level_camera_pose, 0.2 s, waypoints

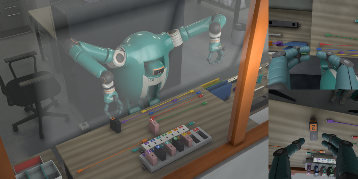R -158 1109 1417, 10 99 -11, 72 1 69, 46, tips 0 -32 145, 12 31 147, -12 31 147. L 481 987 1751, 8 99 -12, -84 0 -54, 14, tips 0 16 130, 12 -15 131, -12 -15 131. Base. Camera 1233, -2 55 83, 100 4 0
R461777604510599489572501569046t500500500i500500500m500500500 L620747688508599488416500446014t500500500i500500500m500500500 B500500500

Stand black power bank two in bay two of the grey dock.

R461777604510599489572501569045t500501500i500499500m500499500 L620747687508599488416500446014i500501500m500501500 B499500500
